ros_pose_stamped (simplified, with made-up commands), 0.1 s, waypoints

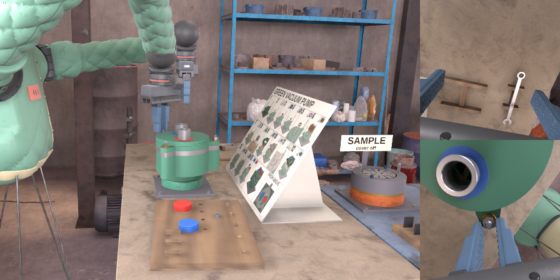R 514 -115 150, 0 0 -100, -71 -70 0, 17. L 593 121 207, 0 0 -100, -6 100 0, 110. Camera 508 -1324 389, 12 97 -22, 99 -11 3
right_pose: {position: {x: 0.5145, y: -0.1150, z: 0.1500}, orientation: {x: 0.922, y: -0.388, z: -0.001, w: 0.001}}
right_gripper: {position: 0.0169}
left_pose: {position: {x: 0.5927, y: 0.1208, z: 0.2065}, orientation: {x: -0.030, y: 1.000, z: 0.000, w: 0.001}}
left_gripper: {position: 0.1100}

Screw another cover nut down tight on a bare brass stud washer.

right_pose: {position: {x: 0.5118, y: -0.1192, z: 0.1495}, orientation: {x: 0.999, y: -0.032, z: -0.002, w: 0.002}}
left_pose: {position: {x: 0.5930, y: 0.1210, z: 0.2063}, orientation: {x: -0.030, y: 1.000, z: -0.001, w: -0.002}}
